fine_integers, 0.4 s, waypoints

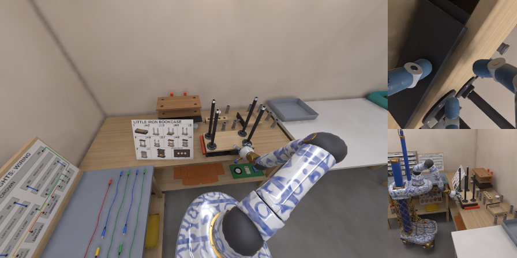R 537 -241 846, 82 1 -57, 57 -1 82, 51, tips 0 -34 147, 29 17 146, -29 16 147. Base. Head -6 46. Camera 20 143 1609, 70 -7 -72, -10 -100 0
53740,-24146,84612,16476,16447,8643,5118,0,-3390,14667,2878,1686,14627,-2919,1646,14651,0,0,0,-1000,7974

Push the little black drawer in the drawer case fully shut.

51573,-24158,87365,16661,16327,8504,5036,0,-3285,14672,2856,1680,14623,-2943,1689,14648,7,6,2,-1006,7970
